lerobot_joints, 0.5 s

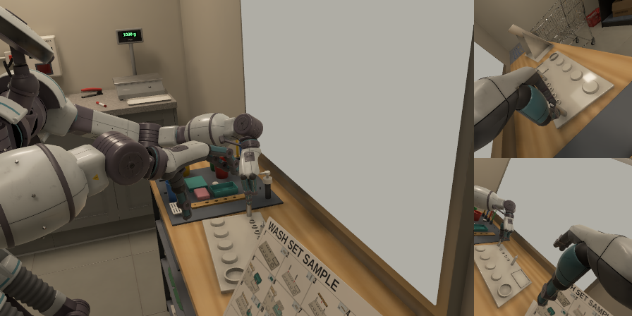R joints 117 102 -83 132 99 -30 -4, 568 -373 349, 39 25 -88, 75 46 47, 119, tips 21 -14 152, 30 130 154, 6 130 155. L joints 81 33 -50 85 91 -81 -59, 749 80 84, 2 -4 -100, 14 99 -4, 2, tips 24 -42 153, 24 -74 155, 9 -56 79. Torso joints 437. Base. Camera 488 -1261 762, 16 92 -36, 98 -19 -5
{"right_j1.pos": 116.8, "right_j2.pos": 102.3, "right_j3.pos": -83.1, "right_j4.pos": 131.8, "right_j5.pos": 98.8, "right_j6.pos": -30.0, "right_j7.pos": -4.3, "right_grip.pos": 100, "right_thumb_x.pos": 21.3, "right_thumb_y.pos": -13.6, "right_thumb_z.pos": 151.9, "right_index_x.pos": 29.9, "right_index_y.pos": 129.6, "right_index_z.pos": 153.6, "right_middle_x.pos": 5.8, "right_middle_y.pos": 130.3, "right_middle_z.pos": 154.5, "left_j1.pos": 81.0, "left_j2.pos": 32.5, "left_j3.pos": -50.2, "left_j4.pos": 85.3, "left_j5.pos": 90.7, "left_j6.pos": -81.4, "left_j7.pos": -58.6, "left_grip.pos": 2, "left_thumb_x.pos": 24.1, "left_thumb_y.pos": -42.4, "left_thumb_z.pos": 152.6, "left_index_x.pos": 23.9, "left_index_y.pos": -73.6, "left_index_z.pos": 154.6, "left_middle_x.pos": 8.9, "left_middle_y.pos": -55.9, "left_middle_z.pos": 79.0, "t1.pos": 436.6, "forward.pos": 0.0, "left.pos": 0.0, "turn_left.pos": 0.0}

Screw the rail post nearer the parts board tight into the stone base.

{"right_j1.pos": 116.8, "right_j2.pos": 102.3, "right_j3.pos": -83.1, "right_j4.pos": 131.7, "right_j5.pos": 98.8, "right_j6.pos": -30.0, "right_j7.pos": -4.4, "right_grip.pos": 100, "right_thumb_x.pos": 21.2, "right_thumb_y.pos": -13.5, "right_thumb_z.pos": 151.9, "right_index_x.pos": 30.0, "right_index_y.pos": 129.5, "right_index_z.pos": 153.6, "right_middle_x.pos": 5.7, "right_middle_y.pos": 130.2, "right_middle_z.pos": 154.5, "left_j1.pos": 81.0, "left_j2.pos": 32.4, "left_j3.pos": -50.2, "left_j4.pos": 85.2, "left_j5.pos": 90.8, "left_j6.pos": -81.5, "left_j7.pos": -58.8, "left_grip.pos": 5, "left_thumb_x.pos": 24.3, "left_thumb_y.pos": -38.8, "left_thumb_z.pos": 152.5, "left_index_x.pos": 23.9, "left_index_y.pos": -77.0, "left_index_z.pos": 154.9, "left_middle_x.pos": 8.9, "left_middle_y.pos": -55.1, "left_middle_z.pos": 79.6, "t1.pos": 436.6, "forward.pos": 0.0, "left.pos": 0.0, "turn_left.pos": 0.0}
